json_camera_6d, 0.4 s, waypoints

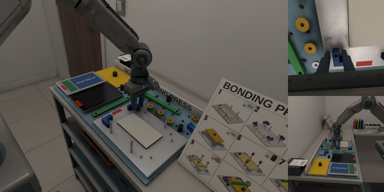R -27 40 732, -7 81 58, -73 35 -59, 27. Base. Camera 1323, 7 -81 -58
{"arm": {"position": [-0.027, 0.040, 0.732], "rotation": [0.684, 0.463, -0.564, -0.726, 0.353, -0.590], "gripper": 0.027}, "base": [0.000, 0.000, 0.000]}

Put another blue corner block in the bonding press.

{"arm": {"position": [-0.026, 0.032, 0.728], "rotation": [0.683, 0.464, -0.564, -0.726, 0.352, -0.591], "gripper": 0.027}, "base": [0.000, 0.000, 0.000]}
